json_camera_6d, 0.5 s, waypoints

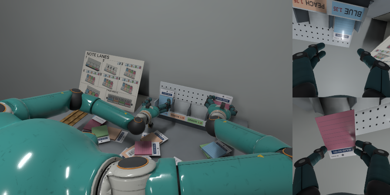R 338 26 885, 41 -32 85, -88 -38 28, 69, tips 0 -45 145, 12 42 146, -12 41 147. L 63 19 986, 44 -41 80, -90 -12 43, 82, tips 0 50 145, 12 -49 147, -12 -49 147. Base. Camera 690, -1 -84 -54
{"right": {"position": [0.338, 0.026, 0.885], "rotation": [-0.239, 0.866, 0.439, -0.881, -0.384, 0.277], "gripper": 0.069, "thumb": [0.000, -0.045, 0.145], "index": [0.012, 0.042, 0.146], "middle": [-0.012, 0.041, 0.147]}, "left": {"position": [0.063, 0.019, 0.986], "rotation": [0.077, 0.902, 0.424, -0.897, -0.123, 0.426], "gripper": 0.082, "thumb": [0.000, 0.050, 0.145], "index": [0.012, -0.049, 0.147], "middle": [-0.012, -0.049, 0.147]}, "base": [0.000, 0.000, 0.000]}

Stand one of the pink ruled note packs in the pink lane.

{"right": {"position": [0.355, 0.011, 0.932], "rotation": [-0.159, 0.849, 0.503, -0.894, -0.341, 0.292], "gripper": 0.055, "thumb": [0.000, -0.033, 0.144], "index": [0.012, 0.033, 0.146], "middle": [-0.012, 0.030, 0.146]}, "left": {"position": [0.063, 0.019, 0.986], "rotation": [0.078, 0.902, 0.424, -0.896, -0.123, 0.426], "gripper": 0.083, "thumb": [0.000, 0.051, 0.145], "index": [0.012, -0.049, 0.147], "middle": [-0.012, -0.049, 0.147]}, "base": [0.000, 0.000, 0.000]}
